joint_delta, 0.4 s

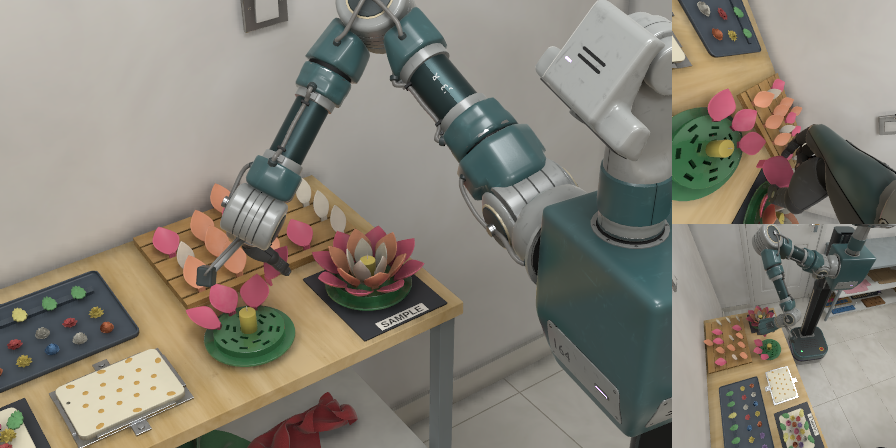R joints -15 122 -16 121 73 -85 104, 295 -502 120, -49 -13 -86, 25 -97 1, 27, tips 15 18 124, 15 75 125, 7 44 65, -10 42 58, -21 41 52. Torso joints 663. Base. Camera 659 681 1035, -30 -76 -57, -91 40 -5

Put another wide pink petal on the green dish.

R470492528500499491515485t500507499i501493499m500501500r500499501l500499500 B500500500
